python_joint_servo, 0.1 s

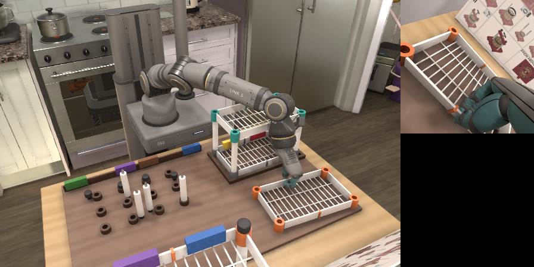R joints -1 58 40 48 -48 64 40, 636 171 34, -23 3 -97, 97 -11 -23, 0, tips 13 32 104, 20 42 105, 6 43 104. Torso joints 473. Base. Camera 1136 -308 663, -75 33 -57, 43 90 -3
arm.servo_j([-0.022, 1.010, 0.690, 0.831, -0.839, 1.117, 0.704])
arm.gripper.move(0.000)
arm.move_thumb(0.013, 0.032, 0.104)
arm.move_index(0.020, 0.042, 0.105)
arm.move_middle(0.006, 0.043, 0.104)
torso.move(0.473)
base.move(0.000, 0.000, 0.000)

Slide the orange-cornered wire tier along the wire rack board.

arm.servo_j([-0.022, 1.007, 0.690, 0.837, -0.839, 1.116, 0.707])
arm.move_thumb(0.017, 0.061, 0.089)
arm.move_index(0.015, 0.027, 0.099)
arm.move_middle(0.004, 0.032, 0.098)
